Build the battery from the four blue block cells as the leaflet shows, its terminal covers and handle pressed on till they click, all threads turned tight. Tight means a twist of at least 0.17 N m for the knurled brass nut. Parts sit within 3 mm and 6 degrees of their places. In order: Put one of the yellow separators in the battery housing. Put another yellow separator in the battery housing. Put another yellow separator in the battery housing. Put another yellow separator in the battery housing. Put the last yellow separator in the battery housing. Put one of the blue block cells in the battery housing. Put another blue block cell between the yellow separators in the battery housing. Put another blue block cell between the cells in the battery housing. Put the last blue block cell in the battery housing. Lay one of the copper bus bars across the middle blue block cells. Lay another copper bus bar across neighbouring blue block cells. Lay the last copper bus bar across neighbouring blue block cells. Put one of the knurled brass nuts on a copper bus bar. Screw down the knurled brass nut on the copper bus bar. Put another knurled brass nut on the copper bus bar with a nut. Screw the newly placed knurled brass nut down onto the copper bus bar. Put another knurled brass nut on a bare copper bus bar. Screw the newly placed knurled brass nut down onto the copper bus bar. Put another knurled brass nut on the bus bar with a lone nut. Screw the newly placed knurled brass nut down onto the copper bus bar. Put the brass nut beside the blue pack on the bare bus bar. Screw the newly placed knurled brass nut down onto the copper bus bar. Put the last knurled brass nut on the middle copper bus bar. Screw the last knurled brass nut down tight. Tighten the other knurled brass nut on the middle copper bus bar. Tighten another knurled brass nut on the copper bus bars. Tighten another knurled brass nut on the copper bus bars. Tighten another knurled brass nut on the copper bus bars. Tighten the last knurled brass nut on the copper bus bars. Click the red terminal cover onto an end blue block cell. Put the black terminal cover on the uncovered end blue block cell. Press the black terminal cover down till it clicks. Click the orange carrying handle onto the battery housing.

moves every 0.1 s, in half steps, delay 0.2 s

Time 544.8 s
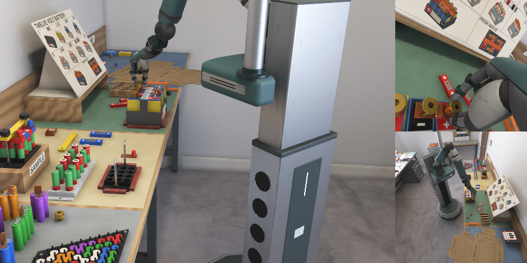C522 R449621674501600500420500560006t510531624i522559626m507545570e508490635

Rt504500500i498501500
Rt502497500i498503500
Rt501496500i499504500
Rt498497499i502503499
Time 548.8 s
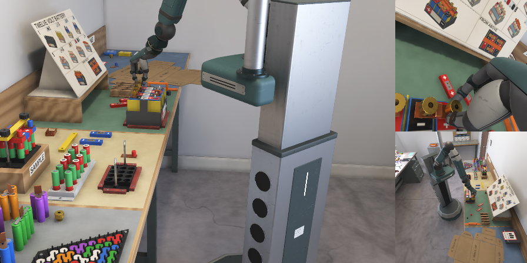C522 R449621674501600500420500560007t514530625i518560626m507545570e508490635

Rt501496500i498504500
Rt501496500i499505500
Rt497497500i503503500
Rt490500500i509500500
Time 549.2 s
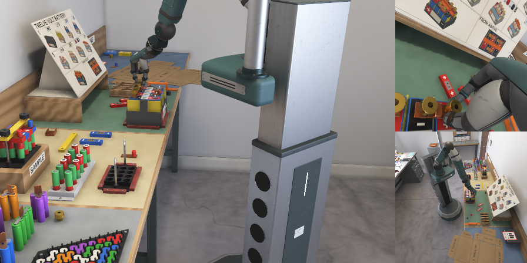C522 R449621674501600500420500560011t516527625i515563625m507545570e508490635

Rt486504500i513496500
Rt487507500i512494500
Rt494508499i505493499
Rt503510499i498491498
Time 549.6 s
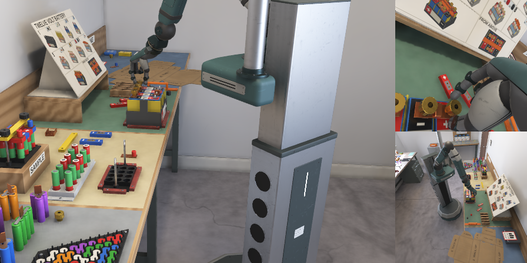C522 R449621674501600500420500560011t505528625i527562626m507545570e508490635

Rt509512499i494488497
Rt510507500i494491498
Rt509506499
Rt509506499i495492497
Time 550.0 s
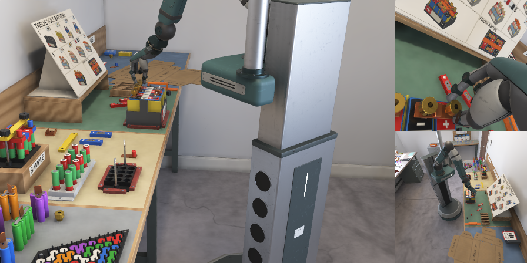C522 R449621674501600500420500560000t504536624i528555625m507545570e508490635

Rt510507498i495492496
Rt510507498i494492496
Rt511508497
Rt511509497i495491496
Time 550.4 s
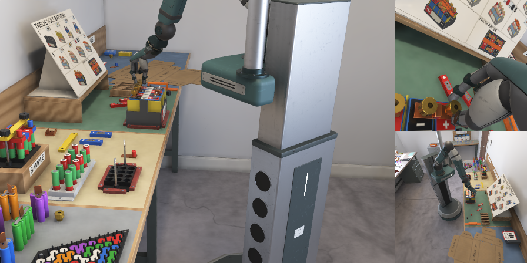C522 R449621674500600500420500560003t506533625i525557626m507545570e508490635

Rt511511497i496490496
hold
Rt505500500i497501500
Rt503497500i498503500
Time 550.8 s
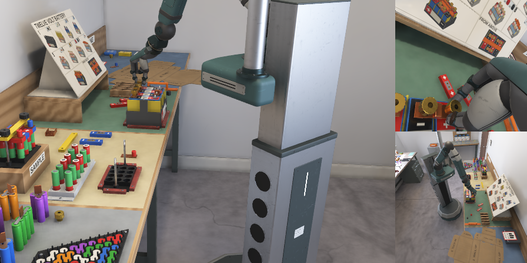C522 R449621674501600500420500560007t513530625i518560626m507545570e508490635

Rt502495499i499505499
Rt499496499i501503499
Rt493499500i507502500
Rt487503500i512497500
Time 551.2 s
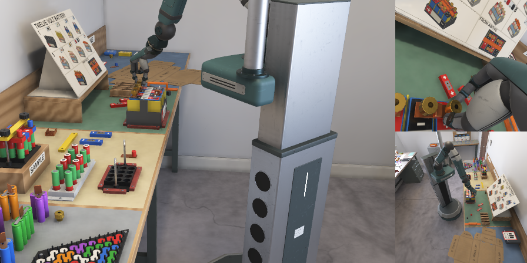C522 R449621674501600500420500560013t517526624i515564625m507545570e508490635

Rt486507500i513494500
Rt491508500i508493500
Rt500509499i501492499
Rt507511499i495489498
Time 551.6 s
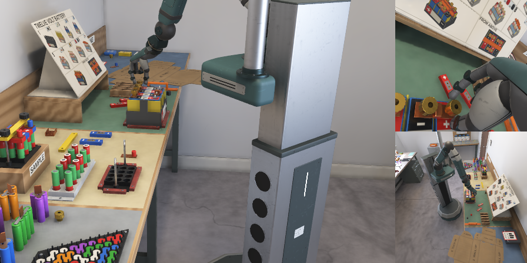C522 R450621674501600500420500560008t503529624i529561625m507545570e508490635

Rt509511499i493488497
Rt509506500i494492498
Rt509506499i495492497
Rt510506498i495492496
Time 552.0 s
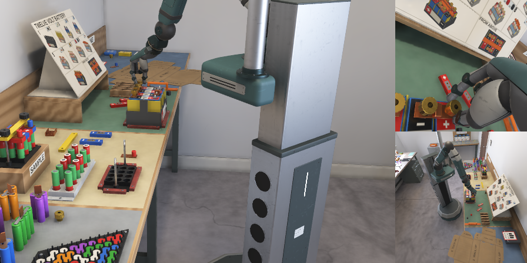C522 R449621674500600500420500560000t504535625i528555626m507545570e508490635

Rt511507498i495492496
Rt511508498i494492496
Rt511509497i494491496
Rt511510497i495490496
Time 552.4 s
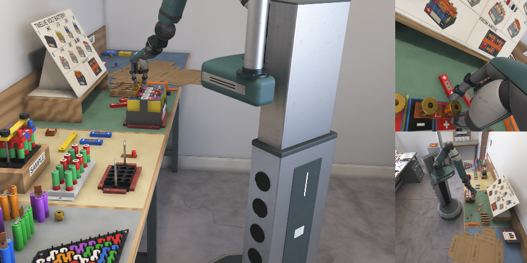C522 R449621674501600500420500560004t507532624i524558626m507545570e508490635

Rt510511496
Rt509512496i499489496
Rt504499500i498502500
Rt503496500i498505500
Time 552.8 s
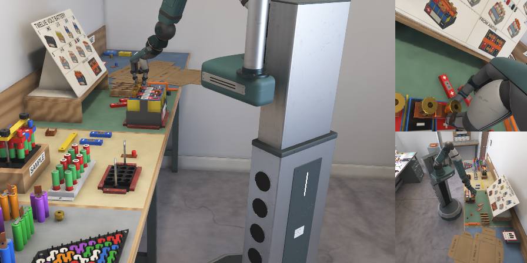C522 R449621674501600500420500560008t513529625i517560626m507545570e508490635

R500500497t501496500i499504500
Rt496498500i504502500
R500500500t489501500i510499500
Rt486505500i514495500
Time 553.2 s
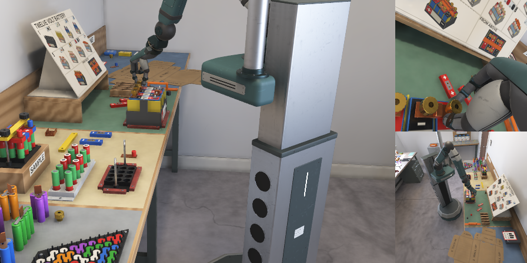C522 R450621674501600500420500560014t516526625i515564626m507545570e508490635

Rt488507500i511494500
R501500501t496508500i504492499
Rt505510499i497490498
Rt509512498i493488496
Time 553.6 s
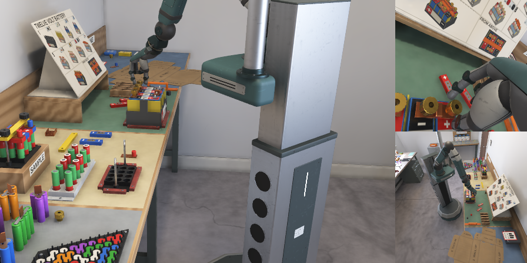C522 R449621674501600500420500560007t501530625i530560626m507545570e508490635

R500500500t510507499i494491497
hold
Rt510506499i495491497
Rt510507498i494491496
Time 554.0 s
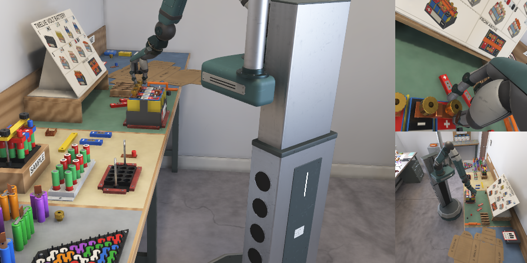C522 R449621674501600500420500560001t504535624i527556626m507545570e508490635

Rt511508498i494491496
Rt511509497i494491496
Rt510510497i494490496
Rt509511496
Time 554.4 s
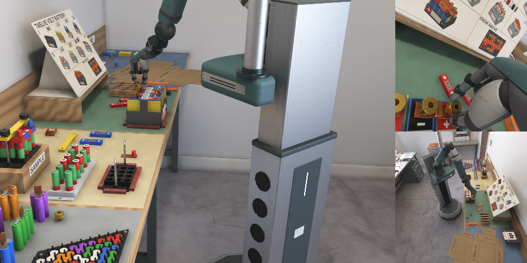C522 R449621674501600500420500560005t509532625i523559626m507545570e508490635

Rt508512496
Rt503499499i498500499
Rt502496500i499503500
Rt501495500i499505500
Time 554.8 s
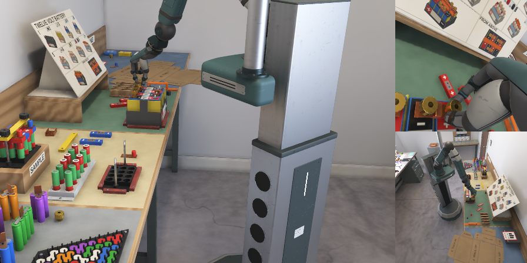C522 R450621674501600500420500560008t516530625i517560626m507545570e508490635

Rt498497500i502503500
Rt491499500i507501500
Rt486504500i512496500
Rt486507500i513493500
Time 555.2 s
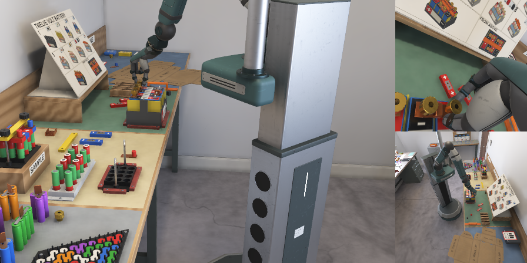C522 R450621674501600500420500560014t515526624i517565626m507545570e508490635

Rt493508500i507493499
Rt501509499i499491498
Rt508511499i494489497
Rt509511499i493489497
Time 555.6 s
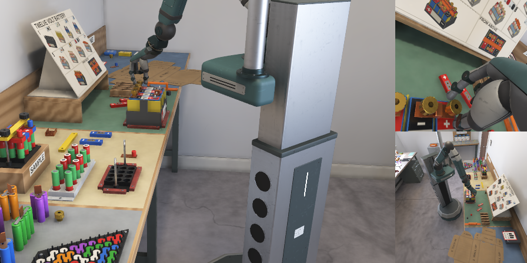C522 R450621674501600500420500560004t501532625i530558625m507545570e508490635

Rt509506500i495492498
Rt509505499
Rt510506498i495492496
Rt510507498i494492496
